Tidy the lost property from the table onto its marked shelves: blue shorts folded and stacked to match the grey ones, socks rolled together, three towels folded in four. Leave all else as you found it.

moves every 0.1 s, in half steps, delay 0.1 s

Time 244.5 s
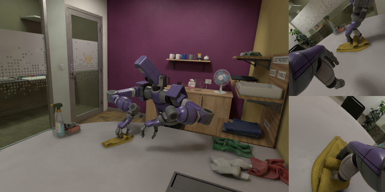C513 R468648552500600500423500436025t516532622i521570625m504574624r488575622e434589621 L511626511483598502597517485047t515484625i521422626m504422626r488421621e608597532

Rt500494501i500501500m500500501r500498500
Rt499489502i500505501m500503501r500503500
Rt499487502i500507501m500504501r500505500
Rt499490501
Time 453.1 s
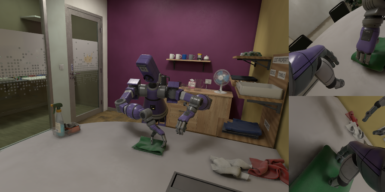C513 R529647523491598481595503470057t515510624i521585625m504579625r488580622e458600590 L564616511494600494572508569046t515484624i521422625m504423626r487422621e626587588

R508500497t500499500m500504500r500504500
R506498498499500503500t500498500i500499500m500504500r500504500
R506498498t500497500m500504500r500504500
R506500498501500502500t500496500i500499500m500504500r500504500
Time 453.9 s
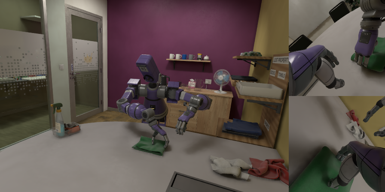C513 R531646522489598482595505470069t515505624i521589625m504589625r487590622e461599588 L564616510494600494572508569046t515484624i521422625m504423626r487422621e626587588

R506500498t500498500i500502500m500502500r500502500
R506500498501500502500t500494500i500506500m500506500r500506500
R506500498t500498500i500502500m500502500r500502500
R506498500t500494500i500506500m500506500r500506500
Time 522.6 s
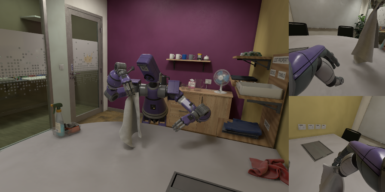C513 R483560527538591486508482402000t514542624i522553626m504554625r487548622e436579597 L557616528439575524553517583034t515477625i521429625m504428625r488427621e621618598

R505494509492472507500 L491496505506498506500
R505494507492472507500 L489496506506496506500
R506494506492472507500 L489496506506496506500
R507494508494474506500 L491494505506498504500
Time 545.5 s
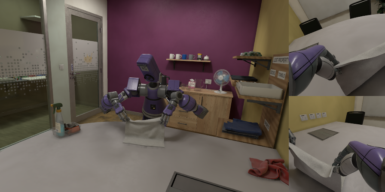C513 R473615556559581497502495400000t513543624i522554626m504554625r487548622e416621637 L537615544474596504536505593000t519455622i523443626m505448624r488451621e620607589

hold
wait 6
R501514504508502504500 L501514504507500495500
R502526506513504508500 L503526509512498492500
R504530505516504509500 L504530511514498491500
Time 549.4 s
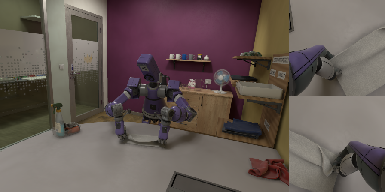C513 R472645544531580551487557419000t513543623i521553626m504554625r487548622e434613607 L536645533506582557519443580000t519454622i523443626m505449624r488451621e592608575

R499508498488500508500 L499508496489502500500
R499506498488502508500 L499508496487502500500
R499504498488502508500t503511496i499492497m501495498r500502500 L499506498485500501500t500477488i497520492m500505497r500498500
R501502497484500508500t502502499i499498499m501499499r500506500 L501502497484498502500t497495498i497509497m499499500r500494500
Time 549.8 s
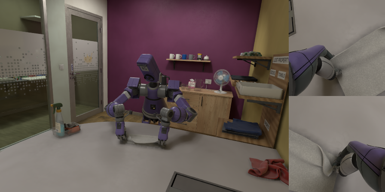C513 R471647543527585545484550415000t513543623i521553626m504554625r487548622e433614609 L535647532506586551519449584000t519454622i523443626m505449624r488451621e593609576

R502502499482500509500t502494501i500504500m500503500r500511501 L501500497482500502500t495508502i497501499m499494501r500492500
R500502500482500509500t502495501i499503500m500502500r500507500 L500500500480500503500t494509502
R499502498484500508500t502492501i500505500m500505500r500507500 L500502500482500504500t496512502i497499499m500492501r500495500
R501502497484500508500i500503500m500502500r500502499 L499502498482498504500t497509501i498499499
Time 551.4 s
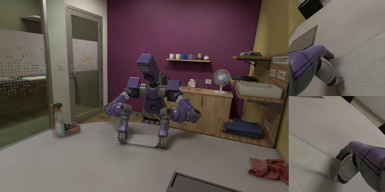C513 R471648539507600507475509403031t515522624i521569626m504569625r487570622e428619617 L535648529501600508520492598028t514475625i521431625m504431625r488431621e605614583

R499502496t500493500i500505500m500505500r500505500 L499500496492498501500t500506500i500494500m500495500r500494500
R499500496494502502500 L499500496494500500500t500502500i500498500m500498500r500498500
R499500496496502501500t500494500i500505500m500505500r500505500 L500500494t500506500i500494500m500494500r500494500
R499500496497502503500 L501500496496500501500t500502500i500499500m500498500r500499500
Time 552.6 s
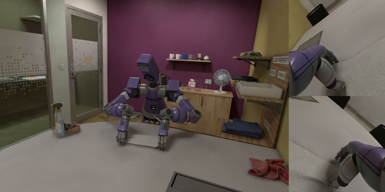C513 R469648536500600497472497404062t515506624i521583626m504583626r487584622e428619617 L534648525500600496519504598056t515489625i521418625m504418625r487417621e606615584

hold
R499500498498500501500t500500501
R500500500t500501501
Rt500502501
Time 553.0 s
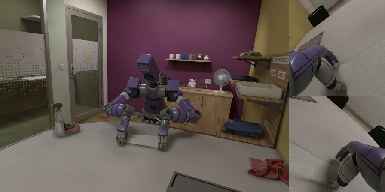C513 R469648536498600495471495404069t515503624i521587626m504587626r487587622e428619617 L534648524499600495519505598064t515493625i521413625m504414625r487413621e606615584

Rt500503500
R500496500t500503500 L500494500
R500484500t500503500 L502484499
R500476500t500503500 L503474501
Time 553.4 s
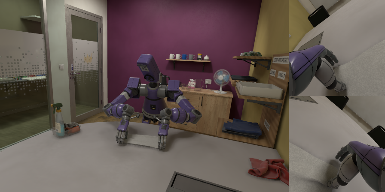C513 R469647536498600495471495404066t515505625i521587626m504587626r487587622e428619617 L534647524499600495519505598064t515493625i521413625m504414625r487413621e606615584

R501472502 L503472501
R499472503t500501500 L501472502
R498472501 L502472499e502482493
R505474502500494500500t500498500i500501500m500501500r500501500 L506472500500504500500t500499500i500501500m500501500r500501500
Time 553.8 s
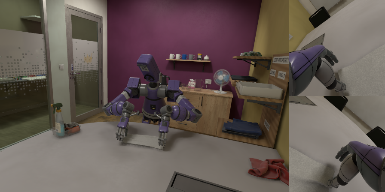C513 R469641536498600495471495404064t515507625i521587626m504587626r487587622e428617616 L534641525499600495519505598064t515493625i521413625m504414625r487413621e606613583

R515478505501482502500 L517472500500510500500t501494500i500503500m500502500
R518484509501472502500t500497500i500502500m500502500r500502500 L524472502498514501500t501500500i499500500m501500500r500502500
R520486508499468503500 L526470501498516501500t500494500i500504500m500502500
R520486508499468503500t500497500i500503500m500503500r500503500 L528472501498518501500t500500499i500502500m500502500r500502500
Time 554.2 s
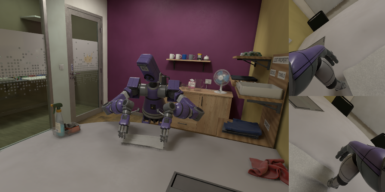C513 R472637537498600495485495401068t515505625i521588626m504588625r487589622e427615615 L538635525499600494526506596060t515490625i521415625m504414625r487415621e610609583

R522486507501468502500 L528472501498518501500t500495500i500503500r500502500
R522486509501468502500t500497500i500503500m500503500r500503500 L528472501498516501500t499500500
R522486509501468502500 L526472501498516501500t500496500i500502500m500501500r500502500
R522486507501470502500t500497500i500503500m500503500r500503500 L526474501498516501500t500491499i500505499m500503499r500503500
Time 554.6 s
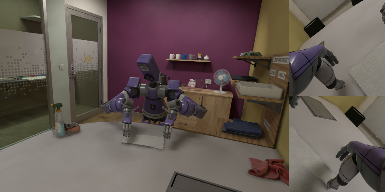C513 R477634539497600494509494401074t515502625i521591626m504591626r487592622e425613616 L544629525497600493538508592055t515487625i521418625m504416625r487417621e617606586

R522486507499470503500m500502500 L528472501499516503500t500501500i500501500m500501500
R522490509499470503500t500498500i500503500m500503500r500503500 L525474500501516502500t500502500i500501500m500502500
R522496507499470503500e495490498 L522482501500514500500i500499500
R524500507499470503500t500498500i500502500m500503500r501503500 L518488502500512500500m500502500
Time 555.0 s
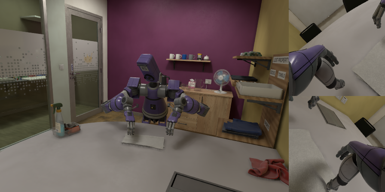C513 R481631541496600493532494405080t515500625i521594626m504594626r487595622e424612616 L549623525496600493549509587051t515486624i521420625m504419625r487419621e622602589

R525502506499470503500 L516490503500510500500
R525502506499470503500t500497500i500502500m500502500r500502500 L517490500500510500500m500501500r500501500
R525504504499470503500 L515490501500510500500i500501500
R525504504497470503500t500497500i500503500m500503500r500503500 L516490503500510500500m500501500
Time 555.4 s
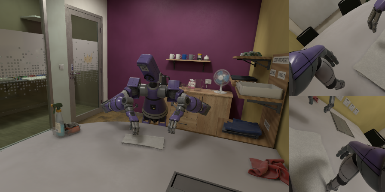C513 R487632542496599491552494415085t515497625i521597626m504597626r488597622e424611615 L553621525495600493556509582051t515486624i521420625m504420625r487420621e625600591

R523502505497472503500 L516490503500510500500
R524502507499472503500t500497500i500503500m500503500r500503500 L518490502500510500500t500499500
R525504506498470501500 L518490502500510500500
R525504504496472501500t500498500i500502500m500503500r500502499 L515490501500510500500
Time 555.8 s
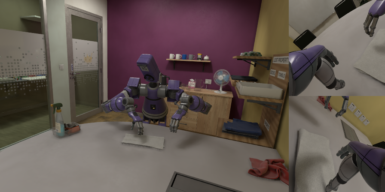C513 R492632543496599488569494428092t515493625i522601626m504600626r488600622e426610613 L556619526495600493562509578050t515486624i521421625m504421625r487420621e627599593

R523502505497472503500 L515490501500510500500
R523502505499470503500t500498500i499502500m500503500r500503500 L516488503500510500500t500498500i500501500r500501500e512486509
R525502506499470503500 L518488502500510500500t500494500i500503500m500502500
R525502506499470503500t500497499i500502499m500502500r500503500 L516490503500510500500t500499500i500501500m500501500r500501500
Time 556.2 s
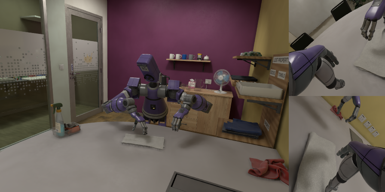C513 R497633543497599486584494445096t515491624i521602625m504603626r487603622e428610612 L560616526494600493568509573048t515484624i521421625m504421625r487420621e629597595

R524504507497472503500 L516492503500510500500t500501500
R523504505497472503500t500497499i500504498m500503499r500503500 L518490502500510500500r500501500
R525502504499470503500r500502500 L517488500500510500500
R520502503499476503500m500502500 L513490502500508500500
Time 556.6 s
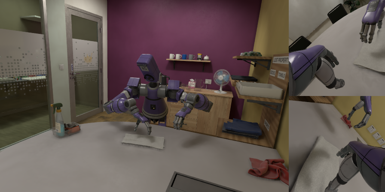C513 R502633544498599483593496464096t515488623i521601626m504606625r487607622e430610609 L563614527494600494573509568047t515484624i521422625m504422625r488421621e631595596

R511500502498488501500
R503500501 L500500500500502500500
R498500501500500500500
L500500500
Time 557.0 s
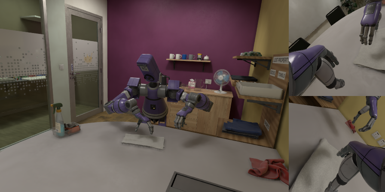C513 R504634545499598482596496473096t515487623i521601626m503607625r487607622e432610607 L564614527493600494575509565047t515484624i521422625m504422625r488422621e632595597

hold
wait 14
R504500499501500502500
R516504497506498506500
R528508494511498513500
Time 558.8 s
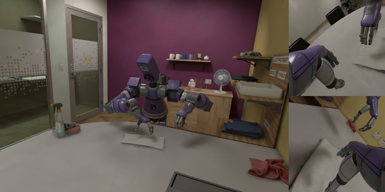C513 R505634545498598483596497473096t515487623i521601626m503607625r487607622e433610607 L564614527493600494575509565047t515484624i521422625m504422625r488422621e632595597

R534510494514498516500
R536508494514498516500
R536508494512498517500
R534510494512498515500
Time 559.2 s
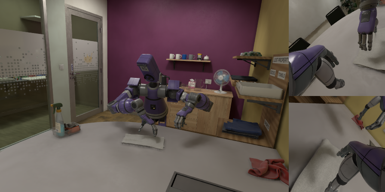C513 R512636544487599493596511475096t515487623i521601626m503607625r487607622e441607599 L564614527493600494575509565047t515484624i521422625m504422625r488422621e632595597

R534510494514498514500
R532510493512498515500
R522512496508498510500
R508514499
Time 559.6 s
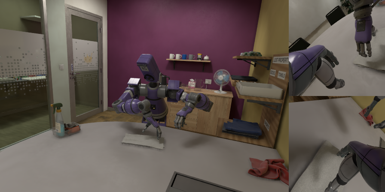C513 R518638543476597502595524478096t515487623i521601626m503607625r487607622e453603593 L564614527493600494575509565047t515484624i521422625m504422625r488422621e632595597

R502516499
R502518499e496502501
R502518499
R499516498
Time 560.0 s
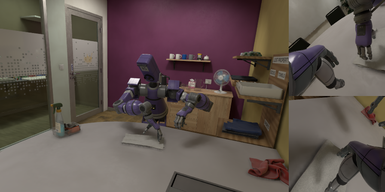C513 R519642543476597502595524478096t515487623i521601626m503607625r487607622e454603593 L564614527493600494575509565047t515484624i521422625m504422625r488422621e632595597

R502516499 L500500500
R503516501
R502510506
R501504508
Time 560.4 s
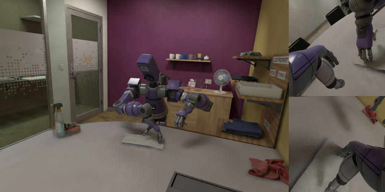C513 R519645543476597502595524478096t515487623i521601626m503607625r487607622e454605593 L564614527493600494575509565047t515484624i521422625m504422625r488422621e632595597

R501500510
R503500509
R503500509
R504500511
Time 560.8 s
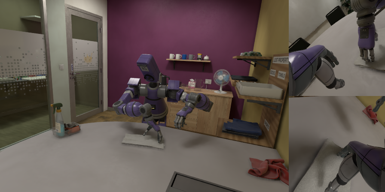C513 R520645545476597502595524478096t515487623i521601626m503607625r487607622e454606594 L564614527493600494575509565047t515484624i521422625m504422625r488422621e632595597

R502500512
R501500510
R501500510
R503500509
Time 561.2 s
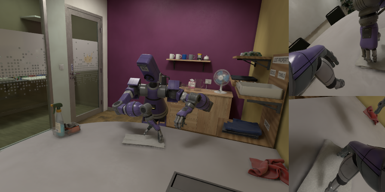C513 R520645547476597502595524478096t515487623i521601626m503607625r487607622e453606594 L564614527493600494575509565047t515484624i521422625m504422625r488422621e632595597

R504500511
R502500512
R501500510
R501500508
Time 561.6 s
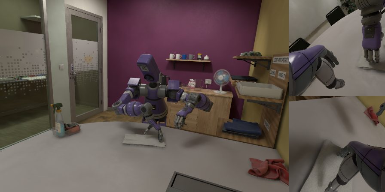C513 R521645549476597502595524478096t515487623i521601626m503607625r487607622e452607595 L564614527493600494575509565047t515484624i521422625m504422625r488422621e632595597

R502500506
hold
hold
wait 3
R493494498499496496500
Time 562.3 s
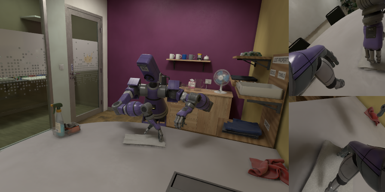C513 R521645550476597502595524478096t515487623i521601626m503607625r487607622e452607595 L564614527493600494575509565047t515484624i521422625m504422625r488422621e632595597

R489486498497494492500
R485484499497494491500
R485484499497494491500
R484484497497494491500
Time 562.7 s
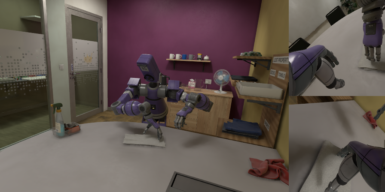C513 R519643550480598500596520481096t515487623i521601626m503607625r487607622e449607596 L564614527493600494575509565047t515484624i521422625m504422625r488422621e632595597

R484486497497492491500
R477494495497492491500
R471504495496490489500
R465508497495490487500
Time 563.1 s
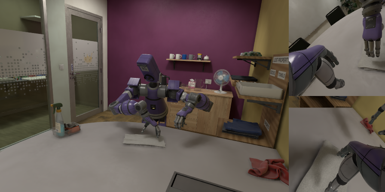C513 R516640549487599496598512486096t515487623i521601626m503607625r487607622e444608598 L564614527493600494575509565047t515484624i521422625m504422625r488422621e632595597

R465508497497490486500
R465508497497488486500
R466508495495488487500
R480512497
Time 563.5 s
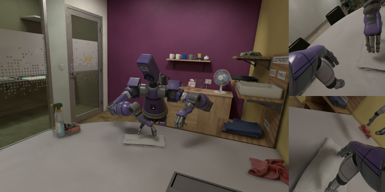C513 R509642548498600493600502494096t515487623i521601626m503607625r487607622e438611603 L564614527493600494575509565047t515484624i521422625m504422625r488422621e632595597

R493516498
R500520500
R500518500500500500500
R500518500
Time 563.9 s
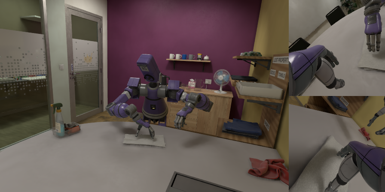C513 R506645548501600491600498497096t515487623i521601626m503607625r487607622e437613606 L565614527493600494575509565047t515484624i521422625m504422625r488422621e632595597

R500518500
R500518500
R500516500
R500510500
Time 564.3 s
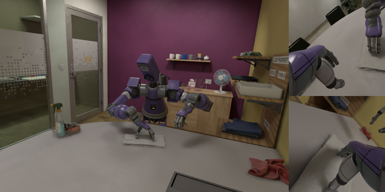C513 R506649548501600491600498497096t515487623i521601626m503607625r487607622e437615606 L564614527493600494575509565047t515484624i521422625m504422625r488422621e632595597

Ri501505498
Rt500503501i501504499m501497500r500498500
Rm501496500
Rt500505502i500501500r500498500
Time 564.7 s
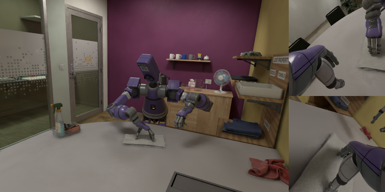C513 R506650548501600491600498497096t515487623i521602625m504606625r487606622e437616607 L564614527493600494575509565047t515484624i521422625m504422625r488422621e632595597

Rt500507502m500499500r500494500
Rt500512503i500496501m500499500
Rt501518503i500492502m500497501
Rt501524503i500488503m500494501
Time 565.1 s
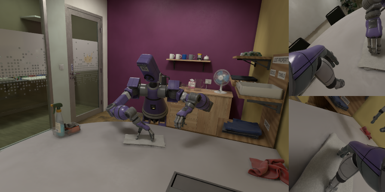C513 R506649548501600491600498497096t514492624i521603625m504604625r488600622e437615607 L564614527493600494575509565047t515484624i521422625m504422625r488422621e632595597

Rt502526501i499487503m500493501r500499500
Rt502525499i499486502m500493500r500498500
Rt502523497i500486501m500493500
Rt502521495i500486499m500493499r500497500
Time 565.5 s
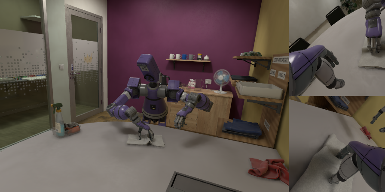C513 R506649548501600491600499497061t514517627i520591628m504597626r488599622e437615606 L564614527493600494575509565047t515484624i521422625m504422625r488422621e632595597

Rt502520492i500479495m500482498r500492500
Rt501505497i500487496m500486499r500487500
Rt500501499i501488497m500484499r500484500
Rt499495502i501495499m500493500r500483500
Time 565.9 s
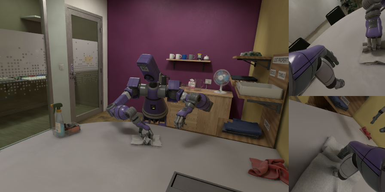C513 R506649548502600491600498497023t516538621i520573625m504580625r488590622e437616607 L564614527493600494575509565047t515484624i521422625m504422625r488422621e632595597

Rt499494502i500498500m500497500r500490500
Rt499483503i500509501m500507501r500503501
Rt499472503i500519501m500516501r500515500
Rt500471501i500521500m500517500r500516500
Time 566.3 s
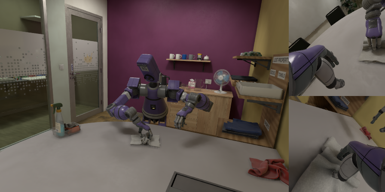C513 R506649548502600491600498497028t515530623i521572625m504576625r488577622e437616607 L564614527493600494575509565047t515484624i521422625m504422625r488422621e632595597

Rt500475499i500518499m500514499r500511499
Rt501482498i500512499m500509499
Rt501487499
hold
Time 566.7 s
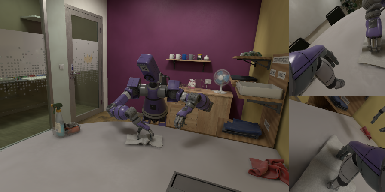C513 R506649548501600491600498497080t514499624i521595625m504595625r488593622e437615607 L564614527493600494575509565047t515484624i521422625m504422625r488422621e632595597

Rt500502501i500499501m500500501r500496500
Rt501519502i500491501m500495501
Rt501535500i500481501m500490500
Rt503547494i500474499m500486499
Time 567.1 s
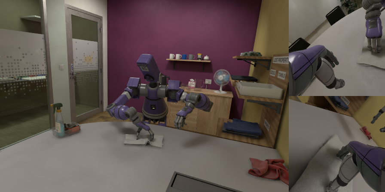C513 R506649548501600491600498497083t515497624i521595626m504596625r488590621e437615607 L564614527493600494575509565047t515484624i521422625m504422625r488422621e632595597

Rt503540491i500477498m500486499r500497500
Rt503527491i500479496m500482498r500492500
Rt500508497m500485499r500487500
Rt499497502i500491499m500490500r500484500
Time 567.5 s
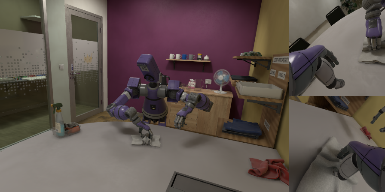C513 R506649548501600491600498497019t517541619i521572625m504578624r488586622e437615607 L564614527493600494575509565047t515484624i521422625m504422625r488422621e632595597

Rt499495502i500493499r500484500
Rt499494502i500495499
Rt499495502i500497500m500498500r500493500
Rt499496501i500498500r500497500
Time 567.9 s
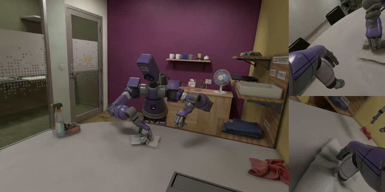C513 R506649548502600491600498497020t516534622i521568625m504570624r488568622e437615607 L564614527493600494575509565047t515484624i521422625m504422625r488422621e632595597

Rt499492502i500504501m500504501r500504500
Rt499483502i500512501m500512501r500512500
Rt499479501i500517500m500516500r500518500
Rt500481500i500516500m500514500r500515500
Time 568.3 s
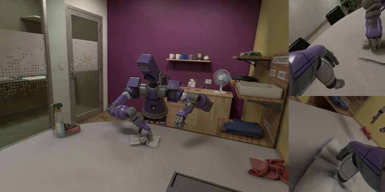C513 R506649548502600491600498497032t515525624i521572625m504573625r487571622e437615607 L564614527493600494575509565047t515484624i521422625m504422625r488422621e632595597

Rt501485500i501512500m500510500
Rt501489499i501507499
hold
Rt500502500i500499500m500498500r500499500
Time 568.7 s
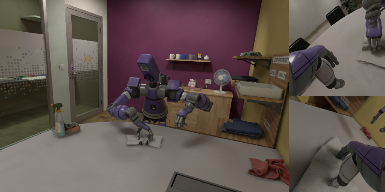C513 R506649548501600491600498497067t515506624i521588625m504589625r487585622e437615607 L564614527493600494575509565047t515484624i521422625m504422625r488422621e632595597

Rt500506501i500495501m500495500
hold
Rt501508500i500495500m500499500r500497500
Rt501520499i500489500m500496500r500496500
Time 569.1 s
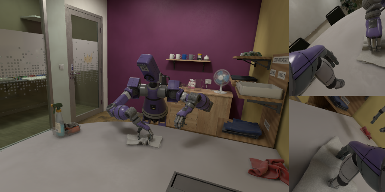C513 R506649548501600491600498497064t514506624i521585626m504586625r487585622e437615607 L564614527493600494575509565047t515484624i521422625m504422625r488422621e632595597

Rt502531495i500482498m500492499r500496500
Rt502528495i500483498m500490499r500495500
Rt501515497i500487498m500490499r500491500
Rt501504500i500493499m500493500r500490500
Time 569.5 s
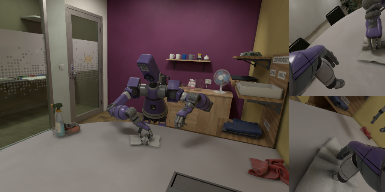C513 R506649548501600491600498497027t516533621i521571624m504578624r487580622e437615607 L564614527493600494575509565047t515484624i521422625m504422625r488422621e632595597

Rt500496501i500498500m500498500r500495500
Rt500487503i500506501m500503501r500503500
Rt500482503i500510501m500506501r500507500
Rt500483502i500510501m500506501
